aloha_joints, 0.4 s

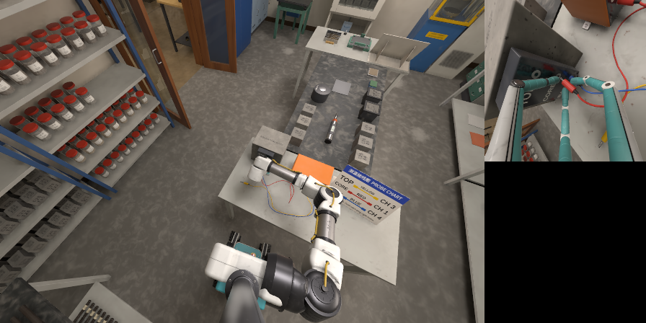R joints 69 13 -91 88 -151 82 90, 627 55 121, 63 -10 -77, -76 12 -64, 22, tips 0 -21 199, 15 11 199, -12 7 198. Torso joints 487. Base. Camera 40 17 1195, 46 16 -87, 33 -94 0
[1.206, 0.229, -1.592, 1.536, -2.632, 1.426, 1.577, 0.13, 0.000, -0.021, 0.199, 0.015, 0.011, 0.199, -0.012, 0.007, 0.198, 0.487, 0.000, 0.000, 0.000]

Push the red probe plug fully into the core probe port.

[1.202, 0.244, -1.593, 1.610, -2.600, 1.468, 1.599, 0.16, 0.000, -0.021, 0.199, 0.018, 0.011, 0.199, -0.017, 0.010, 0.198, 0.487, 0.000, 0.000, 0.000]
